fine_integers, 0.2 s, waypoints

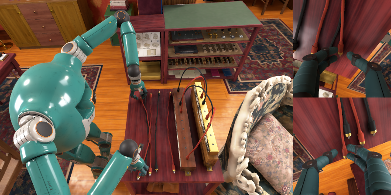R 398 -267 34, 5 -3 -100, 94 -34 6, 20, tips 0 -19 146, 12 18 146, -12 18 147. L 382 202 35, 4 5 -100, -93 -37 -6, 21, tips 0 19 146, 12 -18 146, -12 -18 147. Base. Camera 500 -535 888, -6 65 -76, 100 2 -6
39776,-26651,3434,25321,17744,402,2035,0,-1926,14558,1152,1833,14612,-1151,1805,14662,38240,20250,3451,-25448,17329,-159,2053,0,1941,14584,1151,-1798,14635,-1151,-1846,14669,0,0,0

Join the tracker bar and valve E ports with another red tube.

40137,-26921,2394,24692,18630,431,2050,0,-1967,14516,1151,1890,14639,-1152,1851,14637,38304,21186,2474,-25269,17591,-165,2111,0,1961,14547,1151,-1780,14608,-1151,-1902,14659,3,-3,-1
